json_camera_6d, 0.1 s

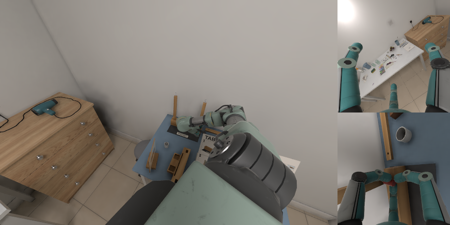R 223 121 924, 58 23 78, -71 62 34, 10, tips 0 -14 132, 9 4 131, -14 7 132. L -538 359 -207, -76 -17 62, 61 -51 61, 142, tips 0 82 147, 71 -41 147, -71 -41 147. Base. Head -48 43. Camera 789, 0 -73 -68
{"right": {"position": [0.223, 0.121, 0.924], "rotation": [0.405, 0.751, -0.521, -0.708, 0.619, 0.341], "gripper": 0.010, "thumb": [0.000, -0.014, 0.132], "index": [0.009, 0.004, 0.131], "middle": [-0.014, 0.007, 0.132]}, "left": {"position": [-0.538, 0.359, -0.207], "rotation": [-0.217, -0.843, -0.492, 0.608, -0.512, 0.607], "gripper": 0.142, "thumb": [0.000, 0.082, 0.147], "index": [0.071, -0.041, 0.147], "middle": [-0.071, -0.041, 0.147]}, "base": [0.000, 0.000, 0.000], "head": [-0.839, 0.746]}

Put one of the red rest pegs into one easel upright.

{"right": {"position": [0.224, 0.118, 0.927], "rotation": [0.405, 0.752, -0.521, -0.708, 0.618, 0.342], "gripper": 0.000, "thumb": [0.000, -0.009, 0.129], "index": [0.008, 0.004, 0.130], "middle": [-0.008, 0.001, 0.128]}, "left": {"position": [-0.538, 0.359, -0.207], "rotation": [-0.220, -0.842, -0.492, 0.608, -0.513, 0.606], "gripper": 0.142, "thumb": [0.000, 0.082, 0.147], "index": [0.071, -0.041, 0.147], "middle": [-0.071, -0.041, 0.147]}, "base": [0.000, 0.000, 0.000], "head": [-0.837, 0.745]}
